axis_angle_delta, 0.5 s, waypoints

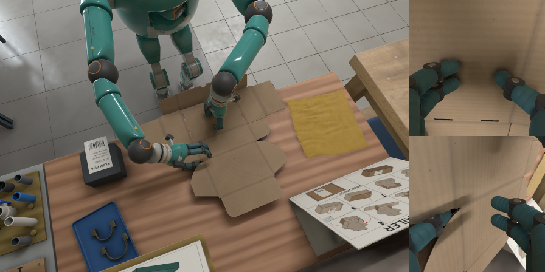R 759 -92 823, 20 75 -63, -20 66 72, 45, tips 0 -39 146, 12 24 147, -12 24 147. L 626 2 800, -2 -10 -100, 100 -4 -1, 40, tips 0 29 146, 12 -28 146, -12 -28 147. Base. Camera 975 -185 1646, -33 14 -93, 38 93 1

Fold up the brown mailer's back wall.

right position: -2.0 1.0 1.3; rotation: -0.08 -0.73 0.68 19.2; gripper: 0.0; thumb: 0.0 3.6 -1.1; index: 0.0 -1.6 -0.7; middle: 0.0 -1.6 -0.7
left position: -0.1 0.1 -1.2; rotation: -0.12 0.99 -0.08 0.6; gripper: 4.0; thumb: 0.0 0.0 0.1; index: 0.0 0.1 0.1; middle: 0.0 0.0 0.0
base: 0.0 0.0 0.0
